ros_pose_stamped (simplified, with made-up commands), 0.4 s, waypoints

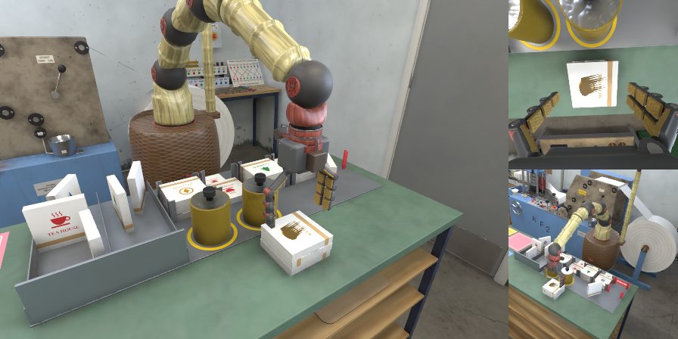R 797 26 100, 0 0 -100, 0 100 0, 132. Base. Camera 1180 -327 456, -76 48 -43, 53 85 1
pose: {position: {x: 0.7973, y: 0.0261, z: 0.0998}, orientation: {x: -0.002, y: -1.000, z: 0.001, w: 0.000}}
gripper: {position: 0.1320}
base: {forward: 0.0000, left: 0.0000, turn_left: 0.000}

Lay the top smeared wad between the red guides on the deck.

pose: {position: {x: 0.7975, y: 0.0262, z: 0.0557}, orientation: {x: -0.002, y: -1.000, z: 0.000, w: -0.001}}
gripper: {position: 0.0920}
